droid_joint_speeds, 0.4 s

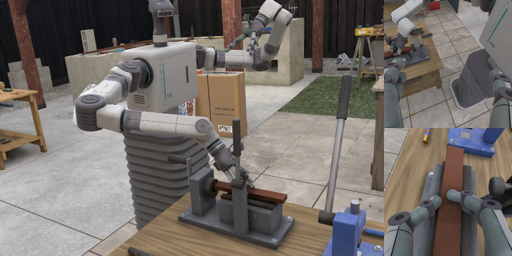R joints 67 72 -76 100 -130 45 -59, 621 -385 137, 70 -2 -72, 14 -97 17, 17, tips 0 -19 145, 12 6 142, -12 26 148. L joints 78 40 -46 100 -53 92 -135, 380 57 515, -31 -72 -62, -92 40 -1, 126, tips 0 75 145, 12 -74 147, -12 -74 147. Torso joints 347. Camera 1112 -1353 704, -55 77 -31, 83 56 -9

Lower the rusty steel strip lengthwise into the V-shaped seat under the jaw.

[-0.04, 0.05, 0.00, 0.07, -0.06, -0.01, 0.08, 0.98, 0.000, 0.000, 0.000, 0.000, 0.000, 0.000, 0.000, 0.000, 0.000, 0.00, 0.00, 0.00, 0.00, 0.00, 0.00, 0.00, 0.00, 0.000, 0.000, 0.000, 0.000, 0.000, 0.000, 0.000, 0.000, 0.000, 0.000]
